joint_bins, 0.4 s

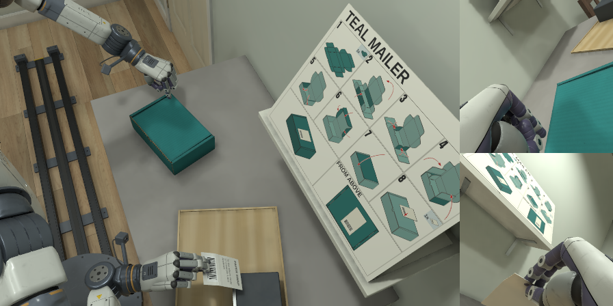R joints -38 67 -30 140 -77 -102 108, 326 -399 183, 71 -54 -45, 36 -27 89, 0, tips 15 42 124, 24 52 126, 6 53 125, -10 43 56, -22 41 51. L joints 106 33 -144 86 34 25 60, 607 109 131, 13 -31 -94, -37 87 -33, 0, tips 21 -45 80, 17 -48 125, 6 -43 74, -10 -40 66, -22 -39 60. Torso joints 747. Base. Camera 170 -659 1096, 37 41 -83, 74 -67 0

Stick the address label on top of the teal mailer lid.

176 79 96 125 110 168 82 0 128 128 128 128 128 128 128 128 128 128 128 128 128 128 128 129 128 128 129 128 128 128 0 128 128 128 128 128 128 128 128 128 128 128 128 128 128 128 127 128 128 128
